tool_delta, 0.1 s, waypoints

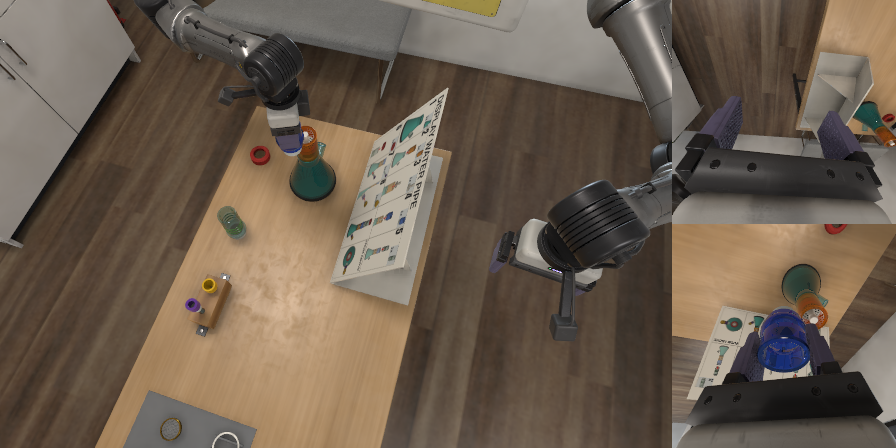R -120 689 501, -1 100 -1, -12 1 99, 51. L 266 603 180, 0 100 0, -93 0 37, 94. Base. Camera 991, -3 92 40, 100 4 0

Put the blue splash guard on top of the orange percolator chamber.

R478537499500499500495 L500500500 B500500500
